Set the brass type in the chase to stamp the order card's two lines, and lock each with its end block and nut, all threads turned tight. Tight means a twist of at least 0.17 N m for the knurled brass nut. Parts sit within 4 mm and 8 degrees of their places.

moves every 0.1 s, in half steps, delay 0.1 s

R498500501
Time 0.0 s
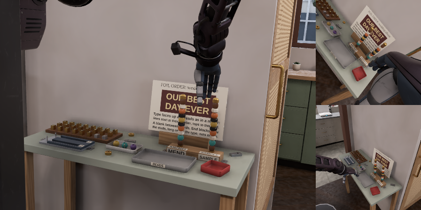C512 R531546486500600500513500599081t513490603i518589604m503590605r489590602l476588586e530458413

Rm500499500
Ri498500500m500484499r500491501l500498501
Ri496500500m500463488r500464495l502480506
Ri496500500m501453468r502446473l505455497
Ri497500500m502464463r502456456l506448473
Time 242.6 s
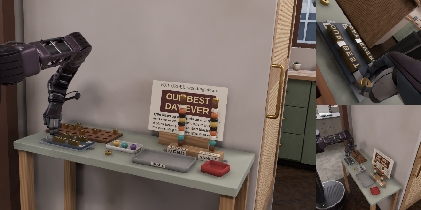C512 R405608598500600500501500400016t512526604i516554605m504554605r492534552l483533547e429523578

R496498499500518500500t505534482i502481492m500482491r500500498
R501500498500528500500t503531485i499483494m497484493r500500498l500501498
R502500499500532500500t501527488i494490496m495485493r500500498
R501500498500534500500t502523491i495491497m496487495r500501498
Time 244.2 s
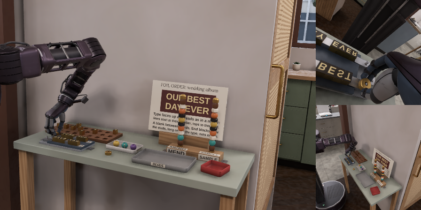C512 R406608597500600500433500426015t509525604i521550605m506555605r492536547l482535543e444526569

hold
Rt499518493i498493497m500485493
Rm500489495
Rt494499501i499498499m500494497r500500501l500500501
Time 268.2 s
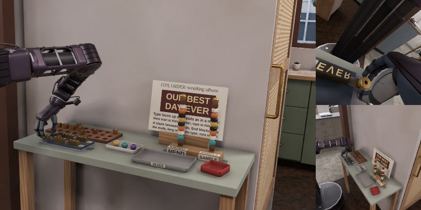C512 R400607586499600500441500419026t512519604i520557606m505558605r491536547l482535543e442530556

R496498501501366496500l500498502e385442561
R496498499501366498500r500498505l500498504e391440546
R499498498501368498500t501500500r500499504l500499503
R499498498499366498500
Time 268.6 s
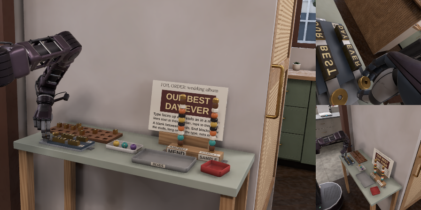C512 R400607586499600500527501404027t512520604i520559606m505559605r492534550l482533546e423522567

R498500499501368498500r500500502l501500501e471482506
R498500499501368498500l501500501e496488499
R498500499500370500500r500500502e514492494
R498498499500370500500l500500501e530494488
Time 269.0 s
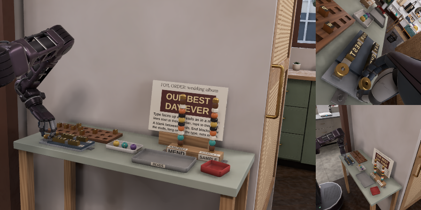C512 R400607586500600500592500461027t513520604i520559606m505559605r492534552l482533547e416517569

R498500499502370501500m500501500r500500502l500500501e547498482
R498500499502370501500l500500501e548492478
R497500497502370501500r500500502l500500501
R497500497500368500500l500500501e569484461
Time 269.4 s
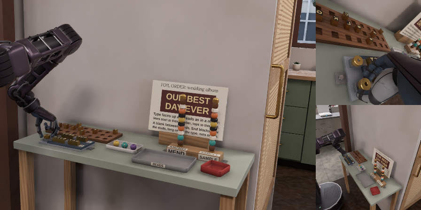C512 R400607586500600500588500547027t513520604i520559606m505559605r492534554l482533548e423516566

R497500497499368502500l500500501e612514436
R499500498499370502500e643544407
R502500499501370502500l501500501e640552388
R502500499502368501500e615544387
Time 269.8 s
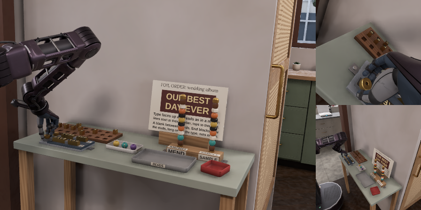C512 R399607585500600499519501598027t513520604i520559606m505559605r492534556l482533549e441518555

R502500501501368502500e570516416
R501498502501390502500e529490456
R501496504503436503500
R499498504501480502500
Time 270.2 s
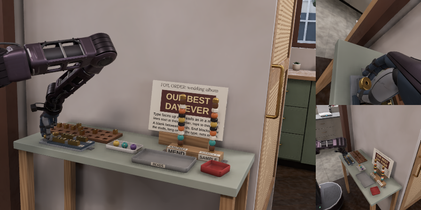C512 R400607585501600500443501582027t513520604i520559606m505559605r492534556l482533550e456521539

hold
hold
hold
hold
R498500499500512500500t500505500i500494500m500495500e512518489
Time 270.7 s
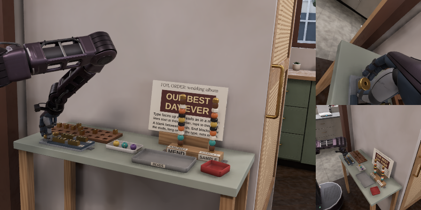C512 R400607585500600500440500580027t513520604i520559606m505559605r492534556l482533550e456520538

R498500499500530500500e521544479
R498500499500568500500m500495500
R498500499498604499500t500504499i499497499m500499499
R498500499500626500500t502515495i498492497m500494497r500500498l500500498e475574539
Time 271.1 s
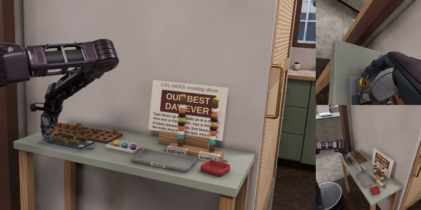C512 R400607585500600500458500591020t512522605i521554606m505555606r492534556l482533550e459528536

R496500501501630498500t503525490i497486494m499488494e441522585
R493500502501620498500t504526489i497484494m499486494r500500497
R496498501501612498500t504527488i498484494m499486494l501500498e364392628
R499496502501610496500t505528487i498483493m500486493r500500498e351382609
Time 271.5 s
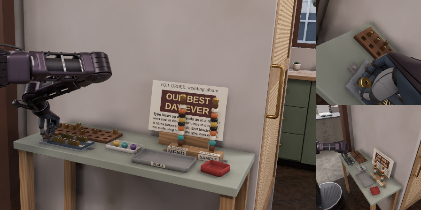C512 R399608585499600499539501592016t512525604i519554605m504555604r492534554l482533548e450534548

R501496502499620496500t505527488i498484494m501486494r500500498l501500498e356412582
R501498502499628496500t505525489i497485495m501488495r500500498l500500498e390458552
R501498502501634498500t504523491i497487496m500489496r500500498e413480536
R499498502501634498500t504520492i497489496m499491496r500500498l500500498e440494522
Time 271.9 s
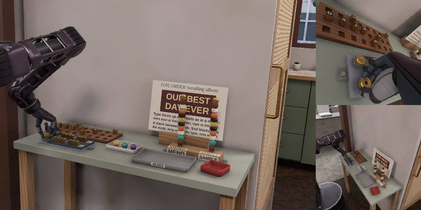C512 R400608585499600500593501537016t511525604i521553605m505554604r492534551l483533546e425518565

R499498502501634498500t504518494i498490497m500492497r500500498e458502515
R500498500501632498500t504515495i498491497m500493497r500501498l500501498e474504509
R500498500500632500500t503514495m501494497e493508504
R500498500500630500500t503514496m500494498r500501499
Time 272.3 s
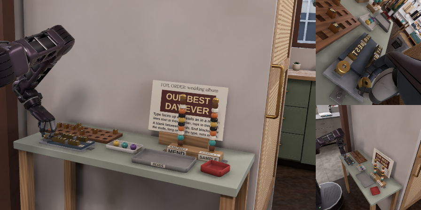C512 R400608585500600500587500450017t512525604i520553605m505554605r492534549l482533544e416518569

R500498500500632500500r500501499l500501500
R500498500500630500500t503519493i498488496m500491496
R500498500500630500500t503521493l500501500
R500498500500630500500t503520493r499501499
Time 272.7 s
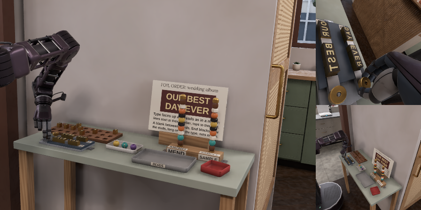C512 R400608586500600500516500401017t512525604i520554605m505554605r492535548l482535543e422522567

R498498499502630501500t503521492i498487495m500490496e598528447
R499498498502632501500e606526432
R499498498502634501500
R498498499500630500500t503520493i498488496m499491496
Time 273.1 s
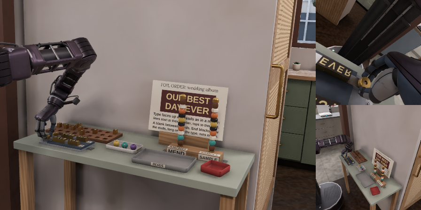C512 R400608585500600500433500426017t512525604i520553605m505554605r491536547l482535543e440527558

R498498499500630500500e569480426
R498498499500632500500t504519493i498489496
R496498499502630501500
R496498499502608501500t503518494m500492497
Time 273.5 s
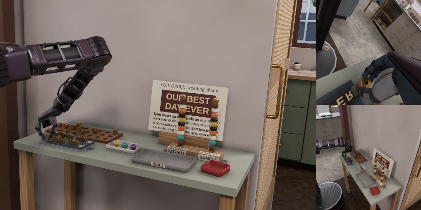C512 R400608585500600499400500505017t512525604i520554605m504554604r491536547l482535543e452523545

R498498499502562501500
Rt503520493i498488496
Rt503517494i499490497m501493497
Rt502515495i499491497m501494498
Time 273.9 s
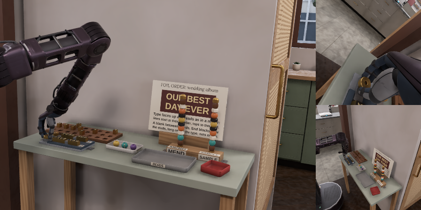C512 R400608585500600500415500552017t512525604i520553605m504554604r491536547l482535543e450513544

Rt502512496i499492497m501495498
hold
R498498499500496500500t501507498i499495499m500497499
R498498499500484500500t500501500i500499500m500499500
R496498499500456500500t500498500i500502500m500502500
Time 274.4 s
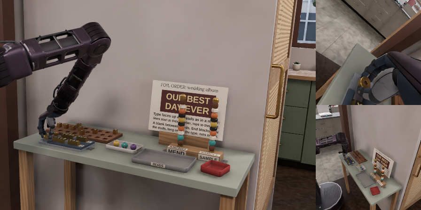C512 R400608585500600500414500551018t513524604i521554605m505555605r491536547l482535543e451514544

R496500499501416498500t500496500i500504500m500504500
R500500500501386498500
R499500502500372500500
R498498501498368499500i500502500r500498502l500499502
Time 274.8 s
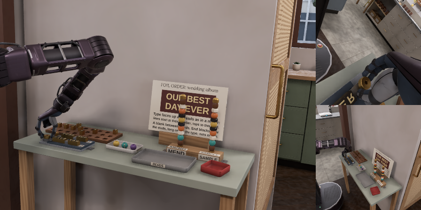C512 R400608585500600501400500494025t513520604i521558605m505558605r491536547l482535543e453524544

R496500501498368499500i499501500r501497503
R496498499498366499500t499500500r500499505l501498505
R496500499499370498500r500500503l500500503e414498567
R496500499501368498500r500500502l500500503e395460568
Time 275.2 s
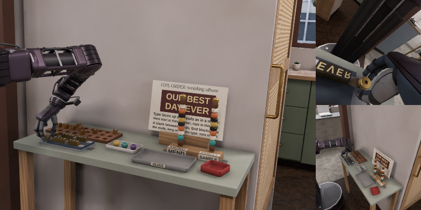C512 R400608586499600500442500419027t513520604i520559605m505559605r492534551l482533546e442531556

R496500501501368498500r500500502e383438562
R496496499501368498500e394438545
R499496498501368496500r500500502l500500501
R501498498501368498500r500500502
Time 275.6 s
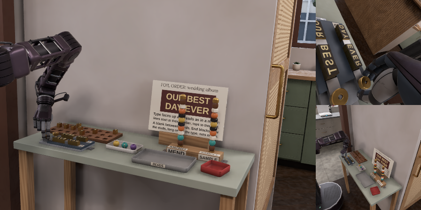C512 R400608586499600500527500404027t512520604i520559605m505559605r492534553l482534548e423523567

R501498498501368498500e474478505
R498498499501370498500l501499501e496488499
R496498499501370498500e514492494
R498500499500370500500e526492489
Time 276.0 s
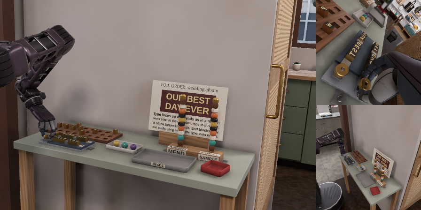C512 R400607586500600500592500460027t512520604i520559605m505558605r492534555l482533550e416518568

R498500499500368500500e540498484
R498500499500368500500m500501501e552492477
R499502498502370501500
R499502498501368502500e567484461
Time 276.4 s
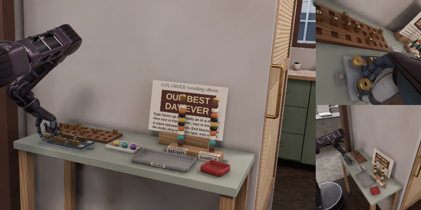C512 R400607586500600499589500546027t512520604i520559605m505559606r492534555l482533550e423516566

R497500497499368502500e607512437
R499500498499370502500e638542408
R501500498501370502500e637554389
R503500497502368501500e613542388
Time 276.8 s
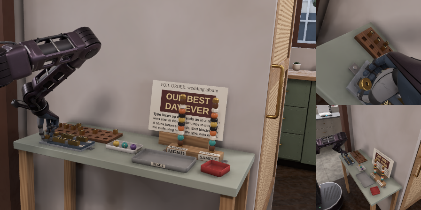C512 R399608585500600499519501598027t512520604i520559605m505559606r492534555l482533550e441518554

R502500499502368501500e572516414
R501500502501392502500e531494455
R500498506501438502500
R499498504501480502500
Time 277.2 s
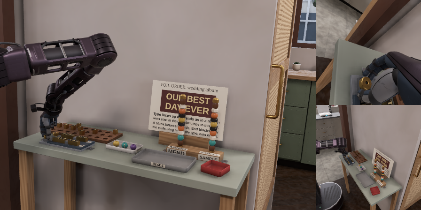C512 R400608585501600500443501582027t512520604i520559605m505559606r492534555l482533550e457522539

hold
hold
hold
hold
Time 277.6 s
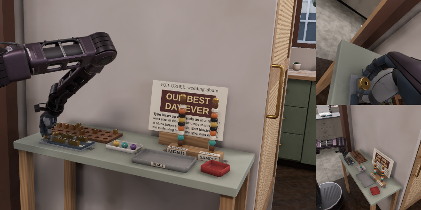C512 R400607585500600500440500580027t512520604i520559605m505559606r492534555l482533550e457521538

R498500501500512500500t500504501i500494500m500494500
R498500499500530500500e518546480
R498500499498568499500t500504500m500494499
R499500498498604499500t501504499
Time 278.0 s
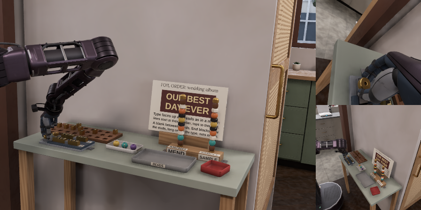C512 R400608585500600500451500587021t512522605i520555606m505555606r492534555l482533550e458524537

R498500499500626500500t502512496i499494498m500493497r500500499l500500499e477572537
R496500501501630498500t502519493i498490496m499489495r500500497l500500498e438520586
R494500500501620498500t502519493i498488496m499488494l501500498
R496498501501612498500t502521493i498488496m499488495l501500498e367394626
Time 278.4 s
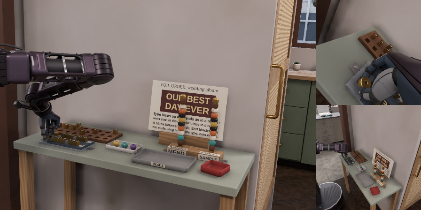C512 R400608585499600499530501595017t512525604i520554605m505554605r492534553l482533548e455537542

R498498501501610496500t504524490i498487495m500486493r500500498l501500498e348386611
R499496502501618496500t505525490i498486495r500500498e359416581
R500496500499630496500t505524490i498488495m500487494r500500498l500500498e387456553
R500496500501632498500t504523491i498488496r500500498l500500498e415478534
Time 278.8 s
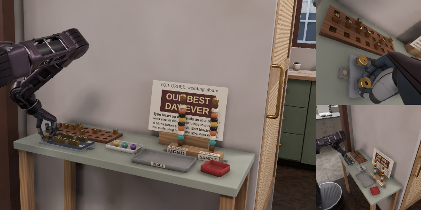C512 R400608585499600500588501548016t512525604i520553605m505554605r492534551l483533546e430520563

R499496502499634498500t503521492i498489496m500489495r500500498e437492524
R499496502501632498500t503520493i498490497m500490496r500501498l500501498e458500515
R500496500501634498500t503518494i499490497e474504509
R500498500500632500500t503517494i499491497m500490496e495508503
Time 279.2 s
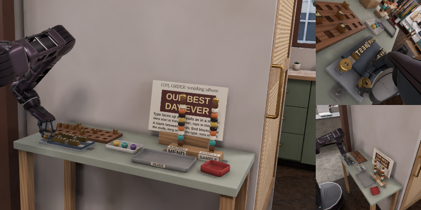C512 R400608586500600500592500462017t512525604i520554605m505554605r492534549l482534544e417517568

R500498500500634500500t502516495m500491496r500501499l500501499
R500496500500632500500t502515495i498492497
R500498500500634500500
R500498500500632500500m499492496r499501499
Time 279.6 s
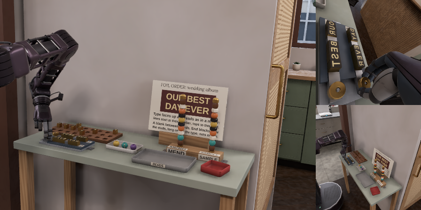C512 R400608585500600500527500404017t512524604i520554605m505554605r492535548l482535543e419521568

R500496500500632500500t502517494i499491497m499490496
R498498499500630500500t503521493i499489496m499488495e594522448
R498498499501632498500t503522492i498487496e605524432
R501496498502632501500t503524491i498486495m500487494
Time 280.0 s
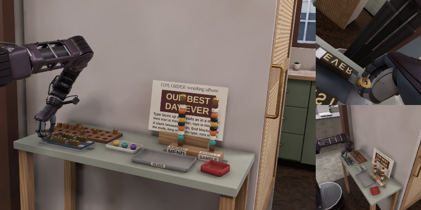C512 R400608586500600500443500418016t512525604i521554605m504553605r491536547l482535543e434525562

R499496498502632501500t503523492
R499498498500632500500t503521492i498487496m501488495e569478426
R498498499500630500500t504519493i497489496m500489495
R496496499502632501500t504517494i497491497m500491496
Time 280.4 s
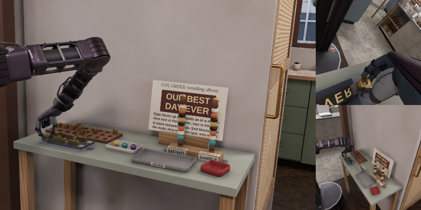C512 R400608585500600499400500494016t511525604i521553605m505553605r491536547l482535543e450525548

R496496499502608501500t504515495i497492497m499492497
R498496499502564501500t503514496m500493497
Ri498493498
R499496498501502498500
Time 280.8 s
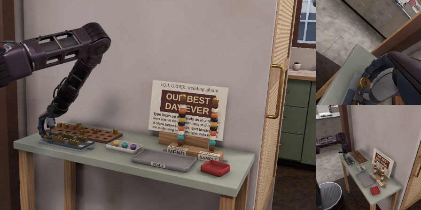C512 R400608585500600500415500552017t512524604i520553605m505553605r491536547l482535543e451514544

Rt502516495i499492497
R498498499i499490497m500491497
R498498499500500500500t502516495
Rt503517494m500490496
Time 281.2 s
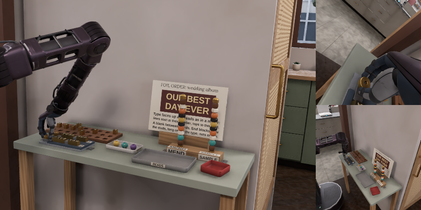C512 R400608585500600500415500552017t512524604i520554605m505553605r491536547l482535543e450513544

Rt502514496i498492497m500492497
R498498499500490500500t501505499i499497499m500497499
R498498499500474500500t500499500i500501500m500501500
R496498499500436500500t500497500i500503500m500503500
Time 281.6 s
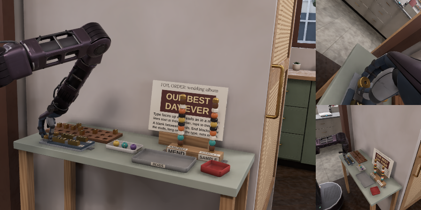C512 R400608585500600500413500549018t513524604i520554605m505554606r491536547l482535543e451514544

R498498499501398498500t499496500i500504500m500504500
R500498500500376500500
R499500502500370500500t500499500
R496500501500368500500i500501500m500502500r500498502l500498502
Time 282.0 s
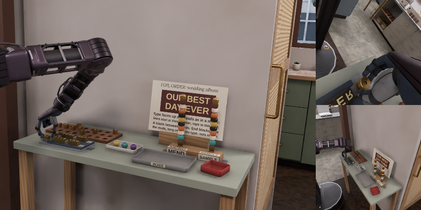C512 R400607585500600500401500483026t512520604i520558605m505558606r491536547l482535543e452525545

R496500499500368500500r500498505l500498505
R496498499498368499500r500498505
R496500499499366498500l501500502e401476570
R496500501501368498500l501500501e385444567
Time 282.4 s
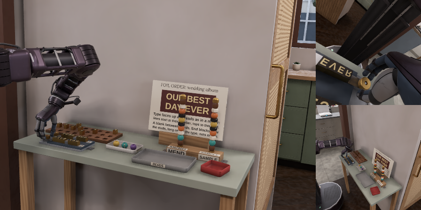C512 R400608586499600500451500413027t513520604i520559605m505559606r491533552l482533547e441531557

R496498501501366496500r501500502l501500501e385434555
R496496499501368498500e407446534
R501496498501368498500r500500502l500500501
R501496498501368498500l500500502e462472508
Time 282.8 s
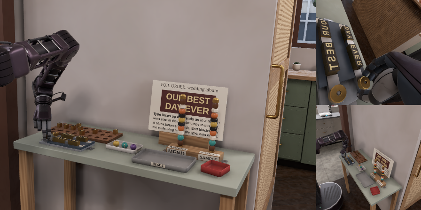C512 R400607586499600500538500407027t513520604i520559605m505560606r492533554l482533548e421521568

R501498498501370498500r500500501e487482501
R498498499501368498500e503488497
R498498499500368500500e519490491
R496500499500368500500e537496486
